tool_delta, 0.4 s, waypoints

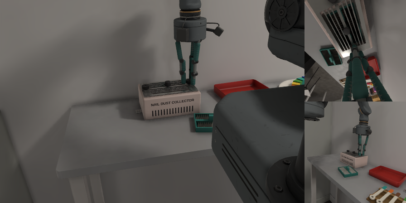R 111 317 803, 0 100 0, -53 0 85, 22. Camera 417, -2 44 90, 100 5 0

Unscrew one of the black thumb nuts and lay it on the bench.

R499500498500500433497
